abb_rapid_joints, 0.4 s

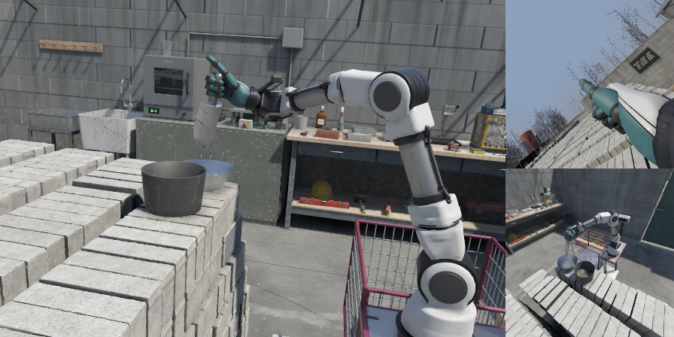R joints 100 18 -27 92 116 76 -40, 156 -727 1412, 92 -38 -1, -35 -86 37, 0, tips 70 93 80, 22 41 62, 6 39 53, -12 41 47. Camera 1179 -399 1481, -95 -17 -26, -20 98 7
MoveAbsJ [100.0,17.6,-26.5,91.7,116.5,75.7,-39.9], vmax, fine, tool0;
g_MoveTo 0.0;
Set_thumb [69.6,92.6,79.6];
Set_index [22.1,41.3,62.3];
Set_middle [5.6,39.4,53.3];
Set_ring [-12.0,40.8,46.8];

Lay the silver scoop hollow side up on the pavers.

MoveAbsJ [104.7,26.5,-24.3,83.8,114.1,73.0,-22.0], vmax, fine, tool0;
Set_thumb [64.0,95.9,79.3];
Set_index [22.2,42.9,59.5];
Set_middle [5.4,42.6,53.8];
Set_ring [-12.4,43.0,46.8];
